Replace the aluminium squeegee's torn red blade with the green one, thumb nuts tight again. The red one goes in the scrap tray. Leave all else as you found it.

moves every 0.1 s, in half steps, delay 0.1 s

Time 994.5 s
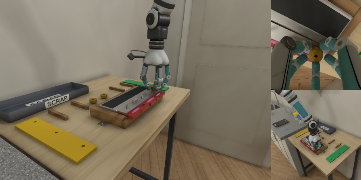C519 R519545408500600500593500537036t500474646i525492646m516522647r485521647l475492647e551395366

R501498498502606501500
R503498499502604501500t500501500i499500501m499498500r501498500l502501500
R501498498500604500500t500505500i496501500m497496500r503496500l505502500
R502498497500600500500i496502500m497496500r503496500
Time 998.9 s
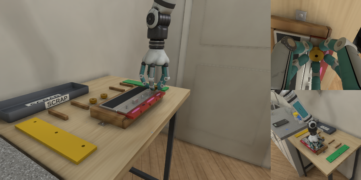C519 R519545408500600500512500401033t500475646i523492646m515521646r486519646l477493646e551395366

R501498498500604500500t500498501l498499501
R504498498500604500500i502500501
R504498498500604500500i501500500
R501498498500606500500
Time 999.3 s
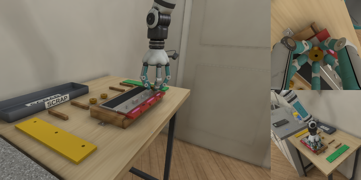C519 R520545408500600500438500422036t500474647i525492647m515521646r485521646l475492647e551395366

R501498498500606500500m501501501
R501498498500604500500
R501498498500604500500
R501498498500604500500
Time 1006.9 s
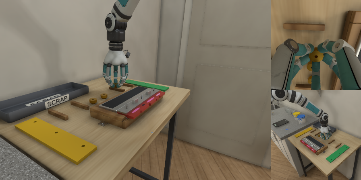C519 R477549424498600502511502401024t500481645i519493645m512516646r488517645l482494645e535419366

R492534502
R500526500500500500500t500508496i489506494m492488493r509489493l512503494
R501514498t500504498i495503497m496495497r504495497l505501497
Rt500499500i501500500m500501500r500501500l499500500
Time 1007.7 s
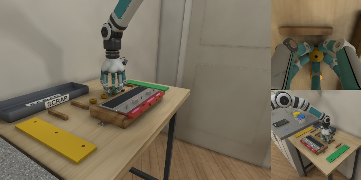C519 R475557424500600500510500400028t500479646i521493645m513518646r487518646l480494646e532431368

Rt500493500i507498500m504506500r496505500l493497500
Rt500492500i507498500m504506500r496505500l493497500
Rt500494501i505499501l494498501
Ri503499501m502503500
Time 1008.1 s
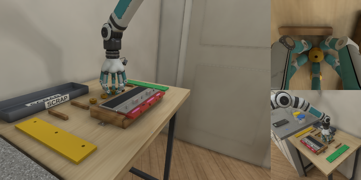C519 R475557424500600500510500400041t500471646i527491646m517523646r484523646l474491646e532431368

Rr499501501
Rl499500500
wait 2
R501480498
R501460498502502504500
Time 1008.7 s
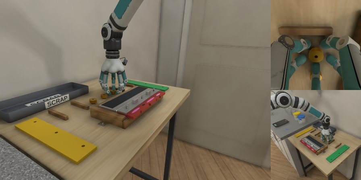C519 R475556424500600500510500400044t500470647i528491646m518524646r483524647l472491646e532431368

R505442496508506510500
R512434489514510515500t500501500i499501500m499499500r501499500l501500500
R527442470517512518500t500503499i497501499m498497499r503496498l503501499
R541458453517512518500t500507498i492503497m495493497r506492496l508503497
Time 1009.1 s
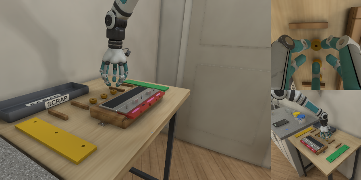C519 R477543422490599510503510401041t500471646i527491646m517523646r483523647l473491646e536411364

R550466444515512517500t500501500i500501500m499500500r501499500l500500501
R555470436515512520500t500498501i502500501m501502501r498502501l498499501
R563474429516512523500i504499502r497504502
R570478422505514511500t500494501i506498501m503505501r496506501l495498501
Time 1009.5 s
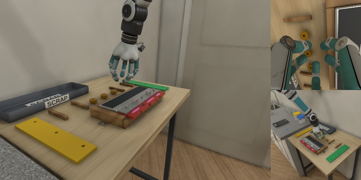C519 R487537411478595522493520402038t500473646i526492646m516522646r485521646l474492646e542396358

R575484418487514494500t500492500i508497500m505506500r495507500l492497500
R573494421475514480500t500490500i510496500m506508500r494509500l490497500
R568500425469514472500t500489500i511496500m507509500r493509500l489497500
R557508437470512473500t500489500i511496500m507510500r493510500l489496500
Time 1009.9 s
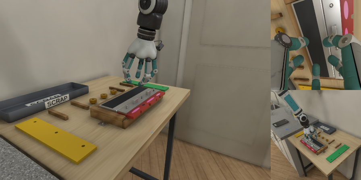C519 R505535391489599511482509402060t500461647i536488646m522530646r478531646l464488646e548384351

R544514453477510477500t500489500i511496500m507510500r493510500l489496500
R529522471486506485500t500489500i511496500m507510500r493510500l488496500
R513524487t500489500i511496500m507510500r493510500l488496500
R505518496t500489500i512497500m507510500r493510500l488496500
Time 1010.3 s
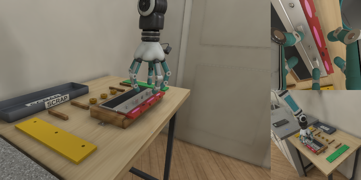C519 R511538384500600501478501403084t500449647i547484646m529541646r471541646l452484647e546385351

R503508499498500499500t500489500i512497500m507510500r493510500l489497500
Rt500489500i512497500m507510500r493509500l489497500
Rt500489500i511496500m507509500r493509500l489497500
Rt500489500i511496500m507509500r493509500l489496500
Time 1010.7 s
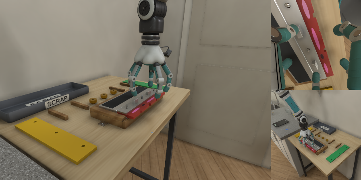C519 R511540384500600500478500403116t500434647i563480647m539554647r461553647l437480647e545387353

Rt500490500i508497500m506508500r494508500l491497500
R501498498t500492500i509497499m505507500r495507500l490497499
Rt500490500i523493496m506508500r494508500l477493495
Rt500490500i534489489m507510500r492510500l464488487
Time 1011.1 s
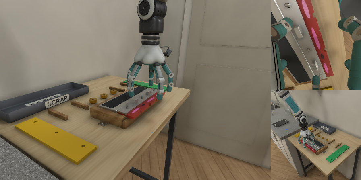C519 R511540384500600500478500403140t500421647i577475646m546563647r454563647l423475646e545387353

Rt500489500i533489485m507510500r493510500l467489485
Ri522493486l478493487
Ri512496491l490497492
Ri505498496
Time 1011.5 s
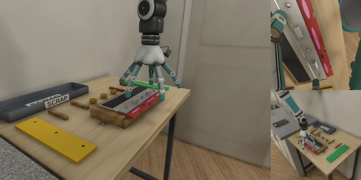C519 R511540384500600500478500403158t500410647i611464631m553573647r447573647l389464631e545387352

Ri502499498
R503502499t500502500m499498500r501498500
R502514501t500505500m497496500r503496500
R502524501m497496500
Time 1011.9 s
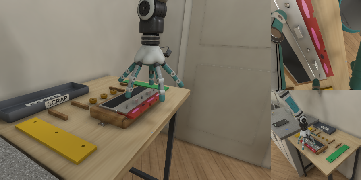C519 R511541384500600500478500403158t500412647i612463629m552572647r448572647l387464629e545387353

R503528499t500504499m498497499r502497499
R503524499t500499500m500499500r500499500
Rt500505502i498501502m497496502r503496502l502501502
R501502498t500501500i501500500m499499500r501499500l500499500
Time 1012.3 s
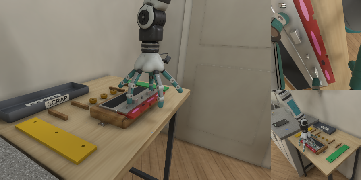C519 R511547384500600500478500403152t500416647i612463629m550568647r451568647l388464629e543392355

Rt500503501i499500501m497497501r502497501l501500501
Rt500507501i495501504m495494501r505494501l505501504
Rt500501499i501500500m500500499r500500499l500500499
Rt500502499m499499499r501498499
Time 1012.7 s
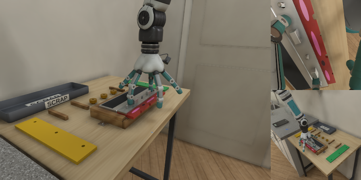C519 R511547384500600500478500403139t500422648i610464632m545563648r454563648l391464632e543392355

Rt500503498m498497498r502497498l496499497
Rt500508499m496494499r504494499
Rt500510500m494492500r503496500
Rt500509500m494492500r498502500
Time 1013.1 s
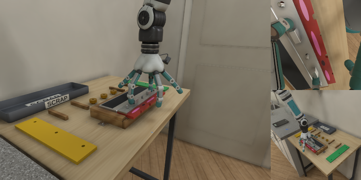C519 R511547384500600500478500403131t500427647i613464629m543559646r456561646l386463628e543392355

Rt500501500m493491500
Rt500494500m493490500
Rm493490500
Rm493490500
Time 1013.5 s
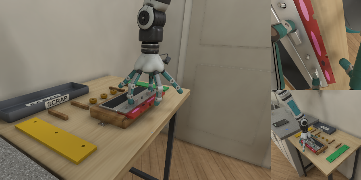C519 R511547384500600500478500403125t500425647i613464629m534547647r454563646l387463629e543392355

Rt500504500m500499500r502498501
Rt500512500i497501503m498497499r505493501l502501502
Rt500518500i494502505m496494499r509488502l505502504
Rt500516499m494491498r509487501l507502506
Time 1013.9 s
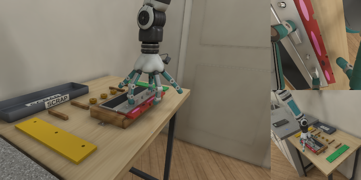C519 R511547384500600500478500403115t500431647i611464631m530542646r456562647l389464631e543392355

Rt500514500i494502505l506502505
Rt500515500i494502505m496494499r509483501l506502505
Ri494502505l506502505
Ri494502504m498498500l506502504
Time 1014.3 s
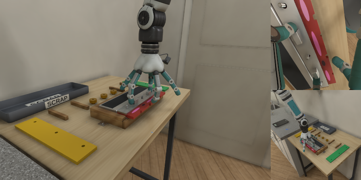C519 R511547384500600500478500403108t500433647i604466636m525534645r457562647l396466636e543392355

Ri494502504l506502504
R503494499i493502504
R503482499i493502504l505502503
R501470498i493502504r509482501
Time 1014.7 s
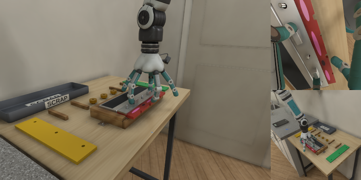C519 R511546384500600500478500403106t500433647i597469641m524533645r457563647l402468641e543392355

R501466498
R501470498i496501502l504501502
R500482500
hold
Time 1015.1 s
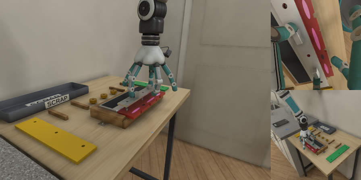C519 R511540384500600500478500403106t500433647i591471645m524533645r457563647l407470643e545387353

Ri498500500l503501501
R503496499
R499496502
R486498510
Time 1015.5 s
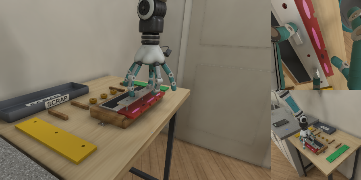C519 R511540384500600500478500403106t500433647i588471645m524533645r457563647l410471645e545387353

R470498519
R458498527
R452498532r507481501l501500500
R453500531
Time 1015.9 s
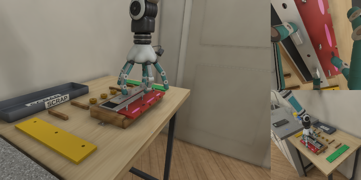C519 R504540389501600500478500403106t500433647i588471645m524533645r457563647l410471645e543390354

R459504525
R476514515
R491524506
R500522500
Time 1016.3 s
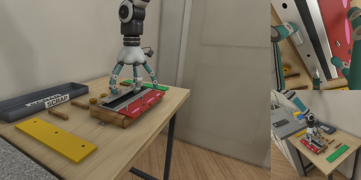C519 R496543394501600500478500403106t500433647i588471645m524533645r456562647l411471645e539396356

R501514498
hold
R504500498502500501500
hold
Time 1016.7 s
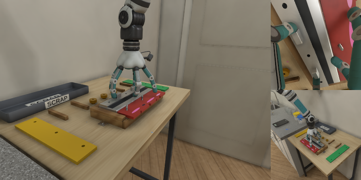C519 R496546394500600500478500403106t500433647i588471645m524533645r456562647l411471645e538398357

hold
Rt500510500r506487501
Rt500503500r502496501
Rt500499500r499500500
Rm501501500
Rt500499500r499500500
Rt500499500m501502500r500501500
Rt500496500i503499499m503504500r498502500l497499499
Rt500490500i510497495m507509501r495505500l490497495
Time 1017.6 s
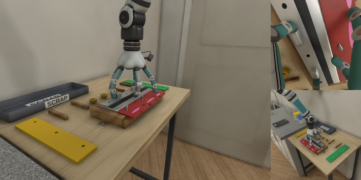C519 R496546394500600500478500403112t500430647i589471645m525535645r455565646l411471645e538398357

Rt500487500i516495491m511515502r494507501l484495491
Rt500487500m513518502r494507501l484495490
Rt500493500i512497492m512517501l487496490
Rt500498500i510497492m510514500r499500500l491497493
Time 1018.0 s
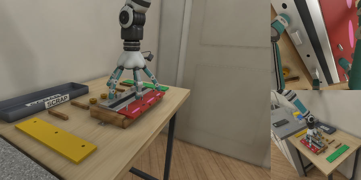C519 R496546394500600500478500403145t500415647i605466636m539553647r447574647l393465635e538398357

Rt500501500m508511500r501498500l494498495
Rt500502500m506508500r502497500
Rt500502499i502499498m503505499
Rt500503499r502498499
